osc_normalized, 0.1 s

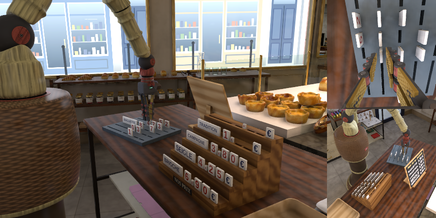R 631 161 73, 0 0 -100, -99 -13 0, 21. Base. Camera -116 -1021 473, 56 79 -25, 81 -58 -2

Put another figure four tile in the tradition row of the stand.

[-0.002, 0.002, -0.049, 0.000, 0.000, 0.000, 0.68, 0.000, 0.000, 0.000]
